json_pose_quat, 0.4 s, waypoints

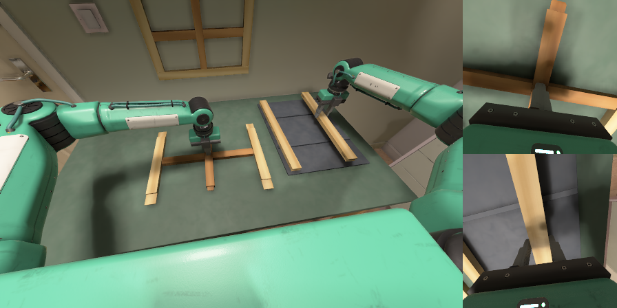R 655 -532 869, 0 0 -100, -4 -100 0, 37. L 537 25 830, 0 0 -100, 1 -100 0, 0. Base. Head -9 53. Camera 124 -12 1345, 60 -9 -80, -15 -99 0
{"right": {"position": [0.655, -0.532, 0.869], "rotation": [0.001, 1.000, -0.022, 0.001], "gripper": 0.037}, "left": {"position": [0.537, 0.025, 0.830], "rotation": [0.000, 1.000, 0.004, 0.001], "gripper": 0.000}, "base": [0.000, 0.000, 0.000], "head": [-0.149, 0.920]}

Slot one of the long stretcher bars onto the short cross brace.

{"right": {"position": [0.606, -0.454, 0.874], "rotation": [0.000, 0.991, -0.134, -0.003], "gripper": 0.000}, "left": {"position": [0.537, 0.026, 0.810], "rotation": [0.000, 1.000, 0.003, -0.001]}}
